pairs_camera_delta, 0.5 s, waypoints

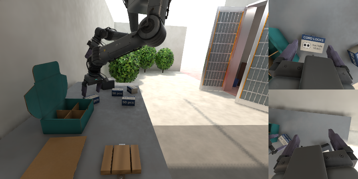R -364 -254 969, -53 85 8, -37 -31 87, 94. L -274 17 797, -29 83 48, 59 -23 77, 94. Base. Camera 362, 5 -95 -32

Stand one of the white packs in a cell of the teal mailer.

R: position x=+0 y=+0 z=+0 | L: position x=-1 y=+27 z=+8 rotation rx=+0.1 ry=-0.1 rz=+0.1
